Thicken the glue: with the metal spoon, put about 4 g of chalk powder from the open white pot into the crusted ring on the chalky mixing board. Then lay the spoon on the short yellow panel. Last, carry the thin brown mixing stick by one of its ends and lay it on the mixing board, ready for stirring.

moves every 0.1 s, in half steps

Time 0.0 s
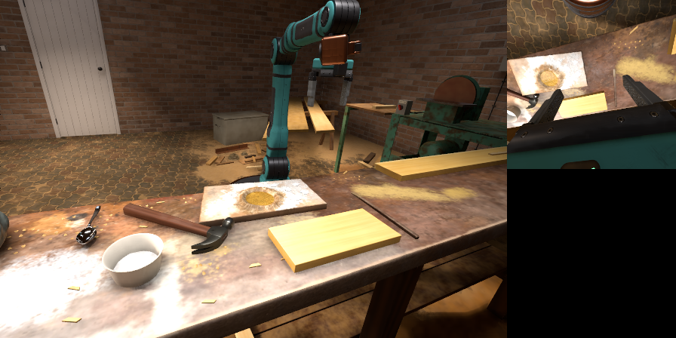C523 R559527445500600500593500537110

R499498503
R494500501500504500500
R485502497500508500495
R466508489502518499500
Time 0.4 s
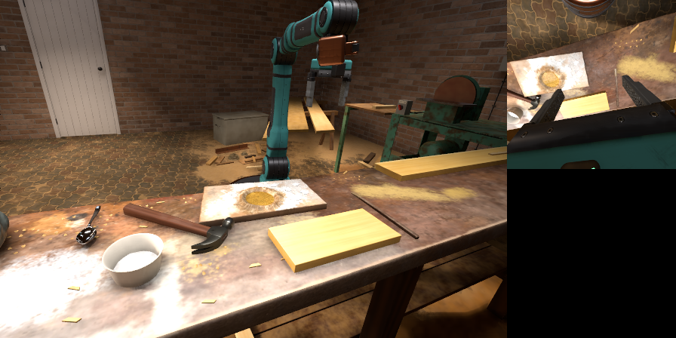C523 R558527444500600500594500535108

R449514483502530499493
R424522474503544498500
R402528468503556498493
R382534461504566500500
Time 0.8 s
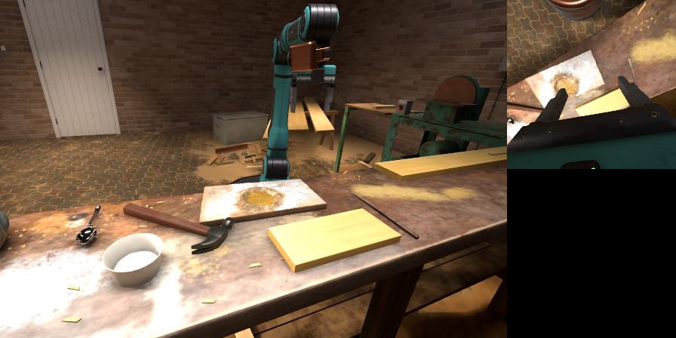C523 R543532439502600502600497504094

R372536455504572500493
R366540454504576500500
R363540453504578500494
R362540454506578499500
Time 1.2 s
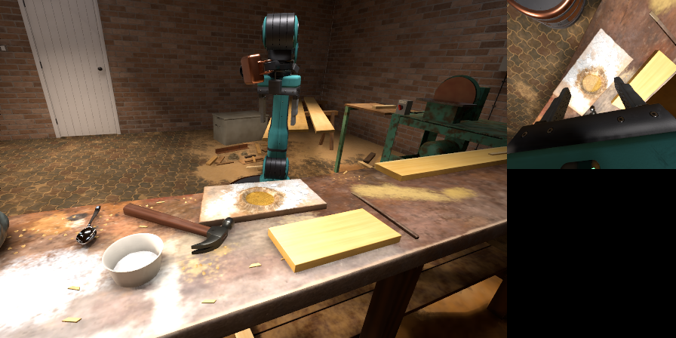C523 R518539430505600504590497456081

R363540453506578499493
R363540453504578500500
R363540453505578502494
R363540453504578500500
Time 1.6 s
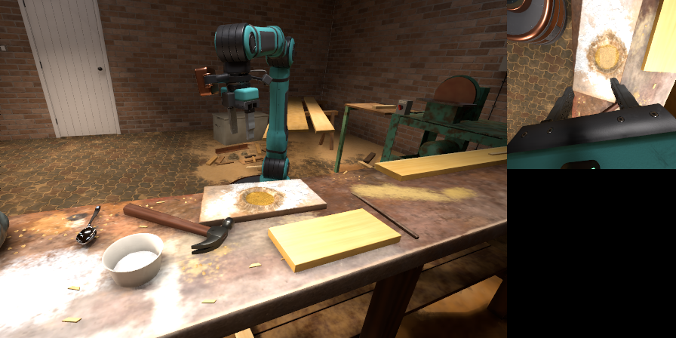C523 R492547420509599504557498418068

R364540450503578498496
R364540450501578497500
R364540450501578497495
R364540450498578497500
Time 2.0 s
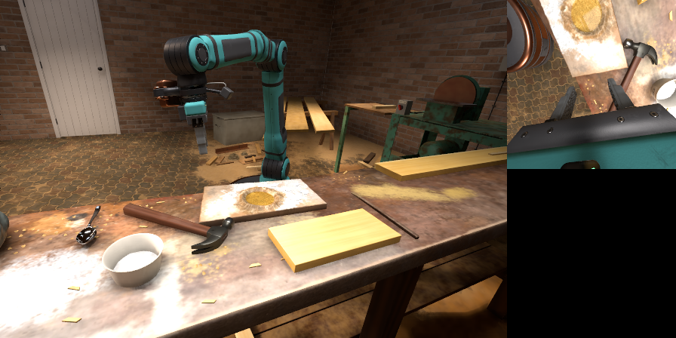C523 R466555410513599500509499400059

R363540448498578497495
R363540448498578497500
R363540448498578497495
R363540448498578497500
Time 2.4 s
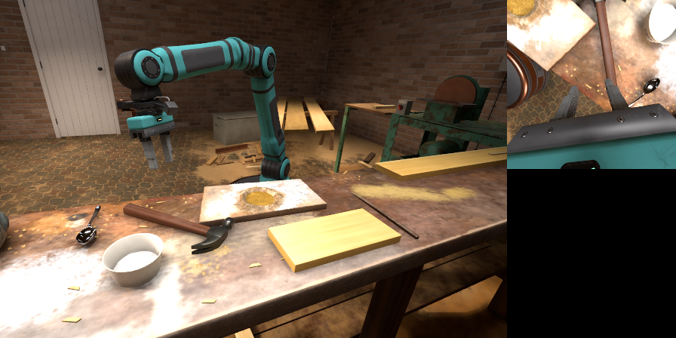C523 R444562401514599493465498406049

R364538450498578497495
R364538450497578495500
R364538450495576496497
R376546455496570497500
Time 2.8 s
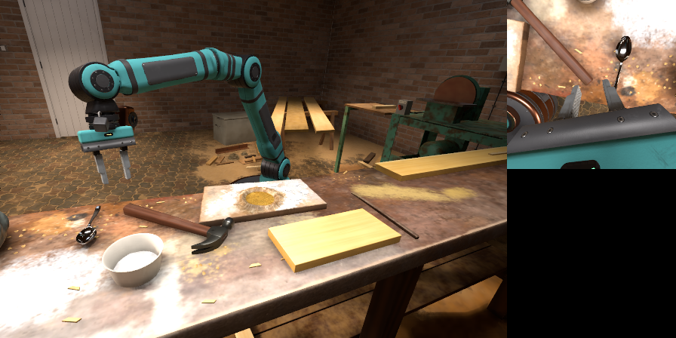C523 R415571390511598484420500440041

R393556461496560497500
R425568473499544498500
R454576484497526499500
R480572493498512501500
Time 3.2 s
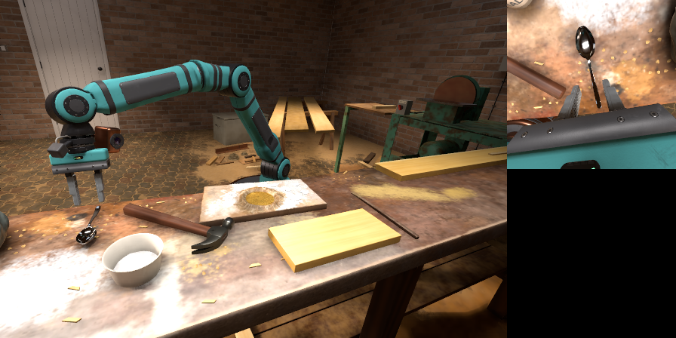C523 R401585385508598481407501463041

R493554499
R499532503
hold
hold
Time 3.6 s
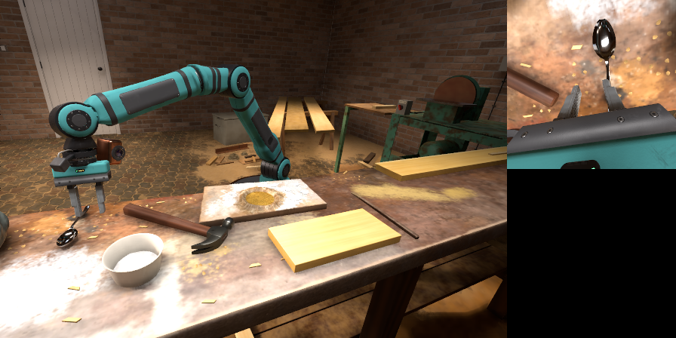C523 R401591385508598480407500464041

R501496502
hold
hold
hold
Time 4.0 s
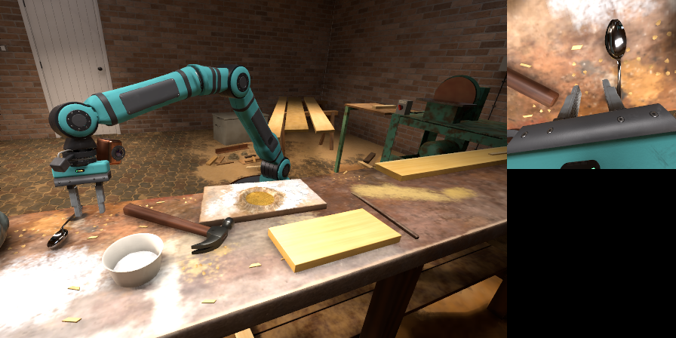C523 R401591385508598480407500464041

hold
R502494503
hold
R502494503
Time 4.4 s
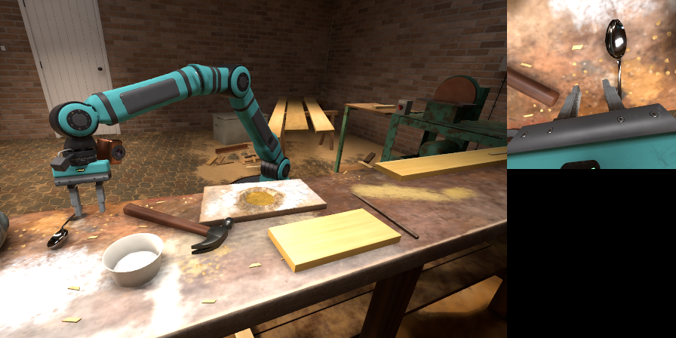C523 R401591385508598480407500464041

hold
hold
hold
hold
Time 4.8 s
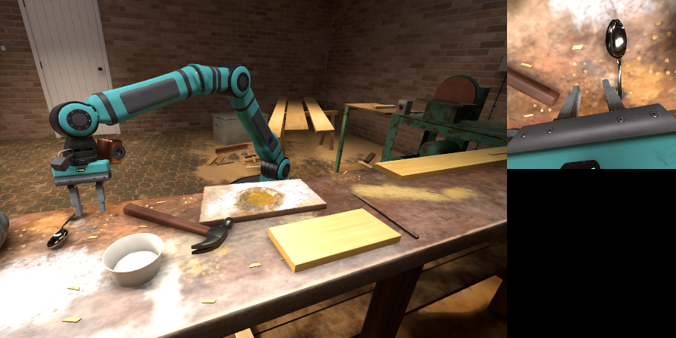C523 R401591385508598480407500464041

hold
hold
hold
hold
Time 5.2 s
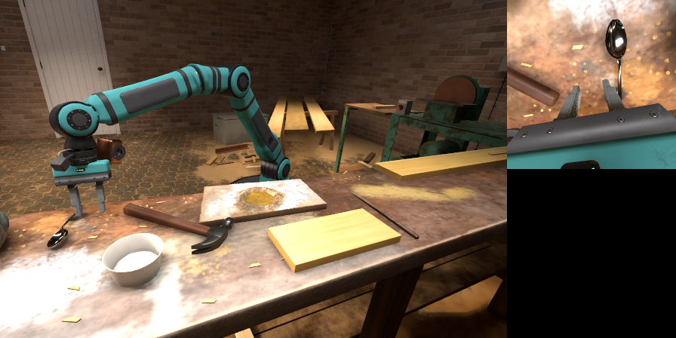C523 R401591385508598480407500464041

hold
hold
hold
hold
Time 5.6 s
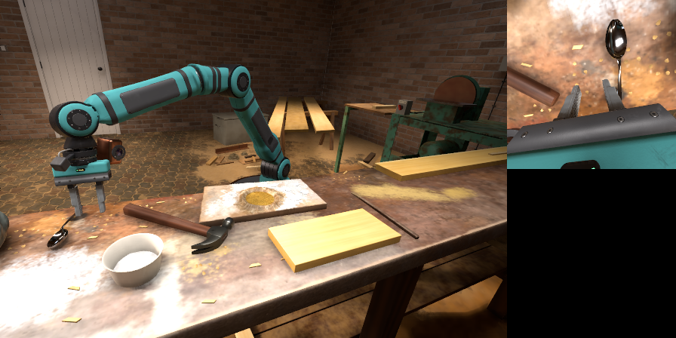C523 R401591385508598480407500464041

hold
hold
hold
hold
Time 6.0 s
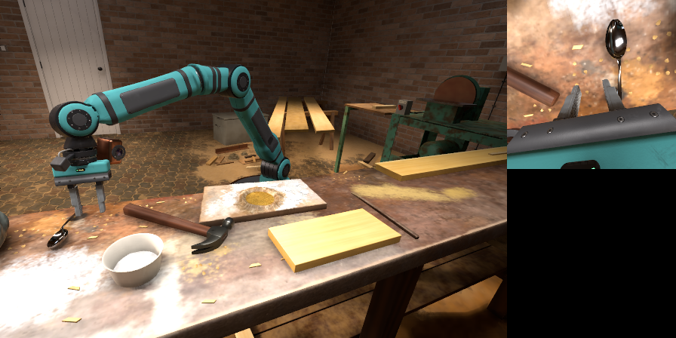C523 R401591385508598480407500464041

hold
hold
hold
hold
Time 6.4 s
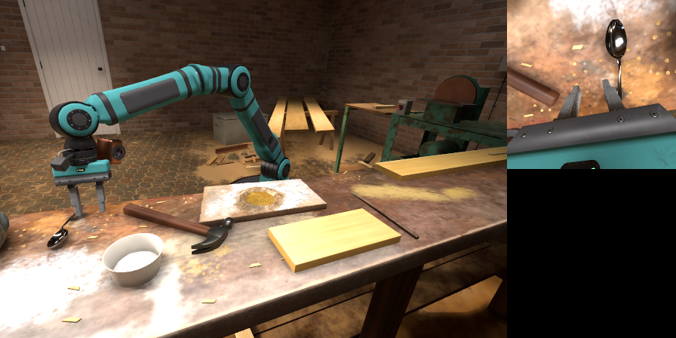C523 R401591385508598480407500464041

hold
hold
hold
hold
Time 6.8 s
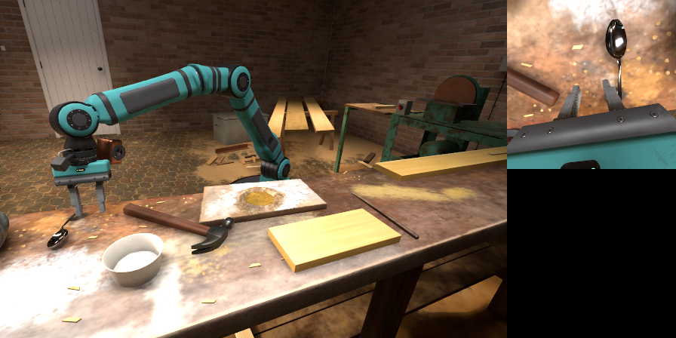C523 R401591385508598480407500464041

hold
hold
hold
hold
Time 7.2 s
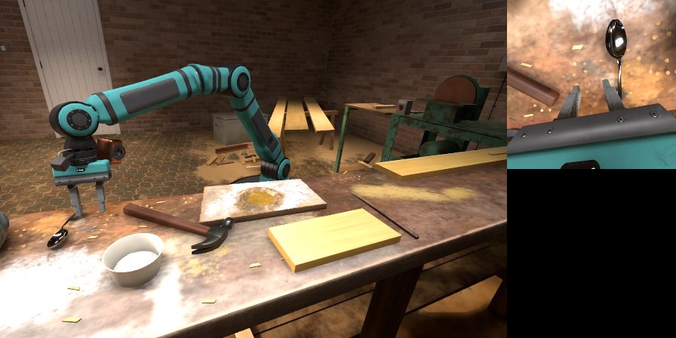C523 R401591385508598480407500464041

hold
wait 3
R489496501501502497495
R477496499503504494485
R456496495503506489500
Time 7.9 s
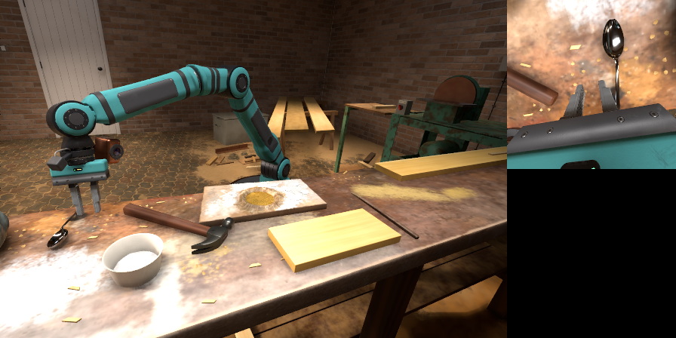C523 R400590385508598481407501464027

R443498493504508486494
R446504494505508488500
R460514495504506491500
R478520498502502495500
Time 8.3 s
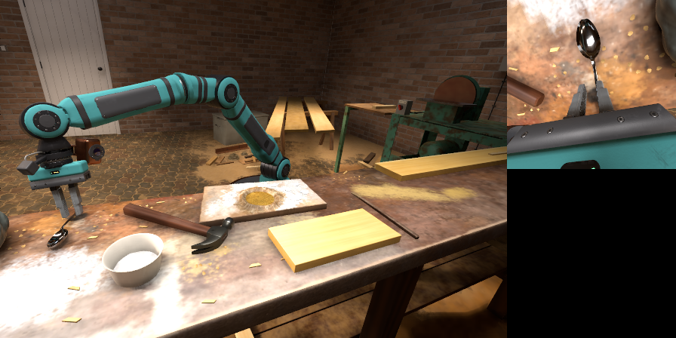C523 R389592383516597484405510469020

R492522502
R499512503
hold
R501498502
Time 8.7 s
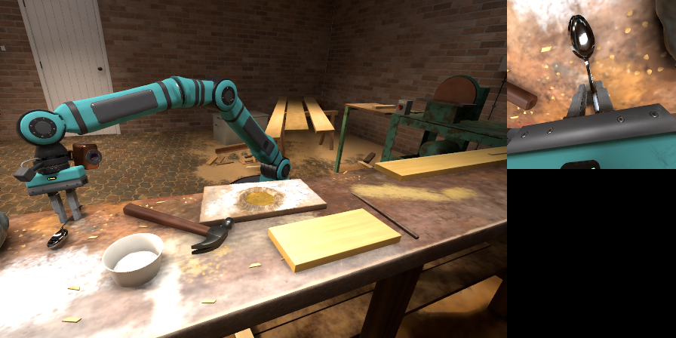C523 R388595383517597484405511469020

R501498502500500500480
hold
hold
hold
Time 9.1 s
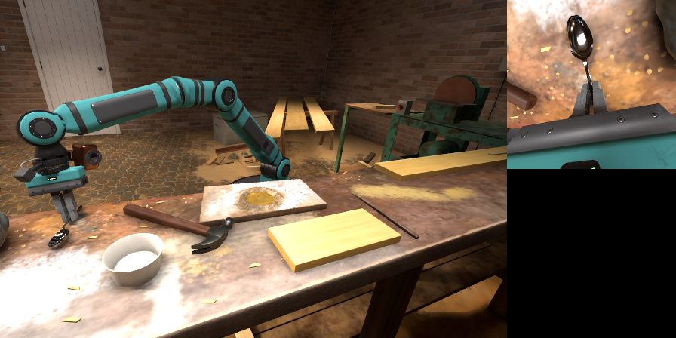C523 R388595383517597484405511469008

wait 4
R501482502501500502500
R501464502503500505500
R501432502507500512500
R501406502510498517500
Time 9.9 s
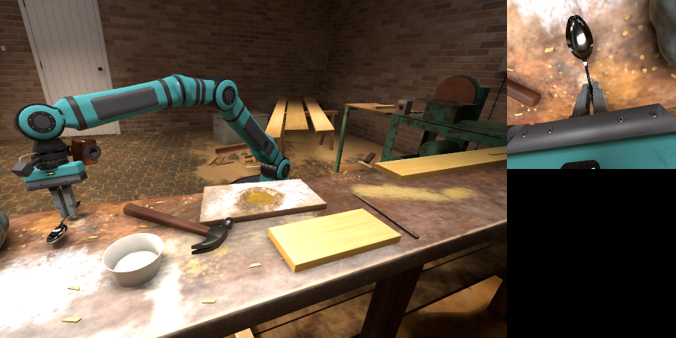C523 R388590383514598486405509470008

R507386496516490525500
R515386487519480530500
R529410474521468534500
R538438465524460535500
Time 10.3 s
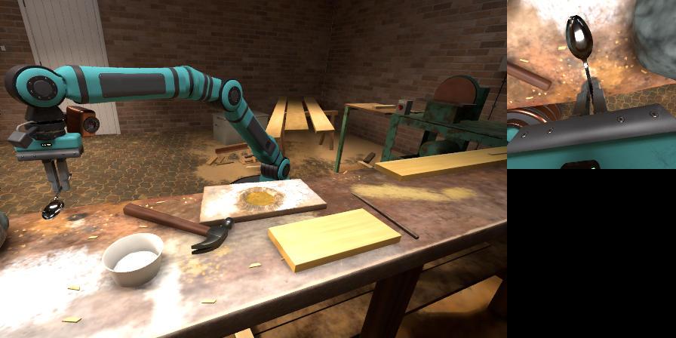C523 R390571380497600497409496459008

R547460457525454536500
R553468452525452536500
R557470450524450535500
R559470446523450533500
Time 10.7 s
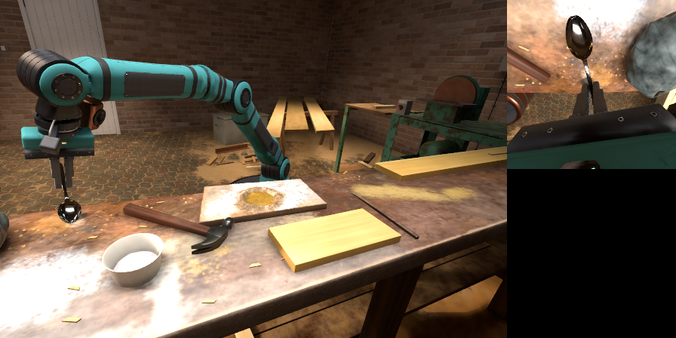C523 R400564372473596509428486432008

R566472442523450533500
R572472441524452535500
R577472441522452536500
R579474440521452534500
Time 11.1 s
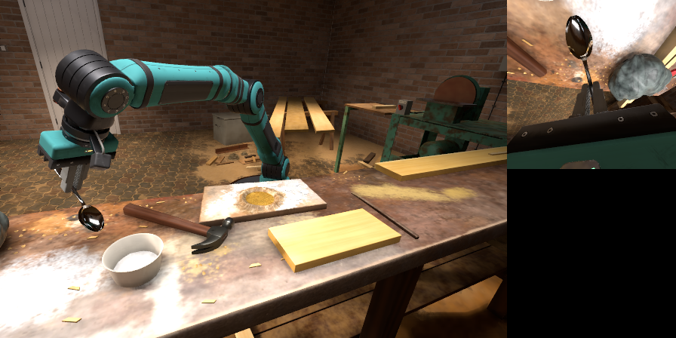C523 R413560360450586511456486411008

R575478446519456530500
R568484453516462525500
R550488467513472518500
R534490479509482511500
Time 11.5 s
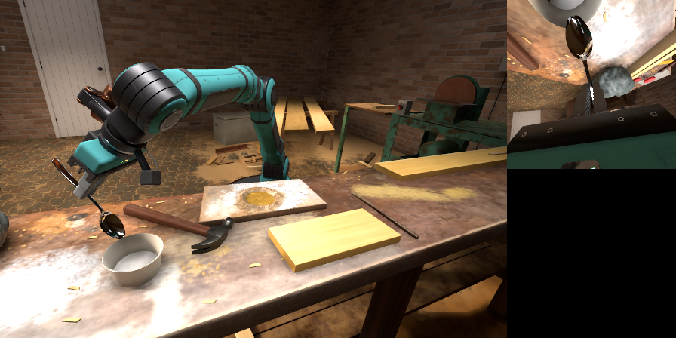C523 R425557351434575506482492402008

R518492492504492507500
hold
hold
hold
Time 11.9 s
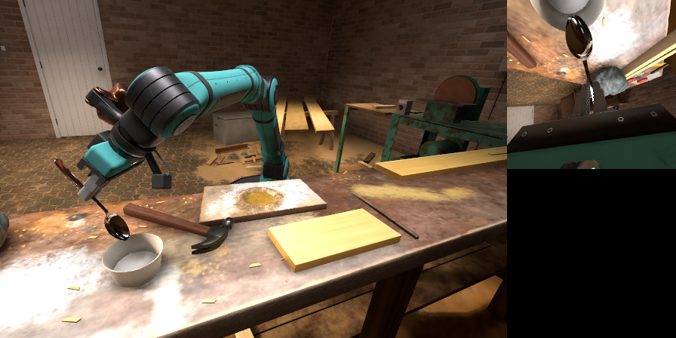C523 R427556349431573505486493401008

R501496502
hold
R503498501500500504500
R505500502501500511500
R512502500506500522500
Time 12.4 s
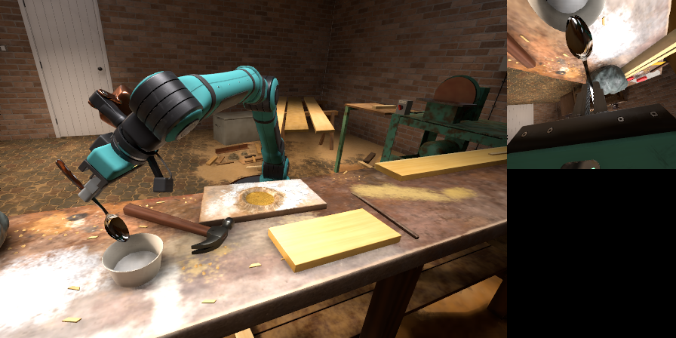C523 R428557349430571505486493401008

R518504499507500533500
R526510497510500538500
R529512498509500541500
R526516497509500541500
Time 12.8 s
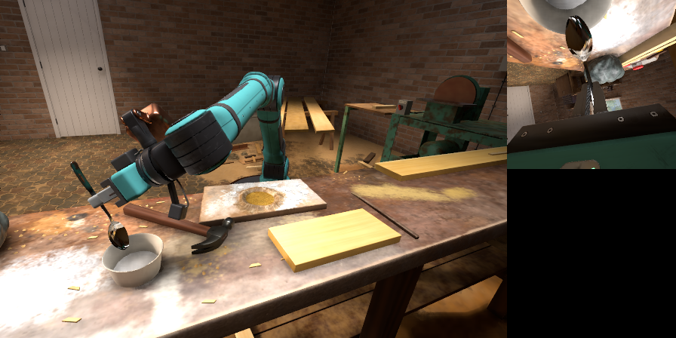C523 R432559348414550509488496401008

R526520497509500541500
R521526497507500533500
R515532498504500519500
R502532503499500503500
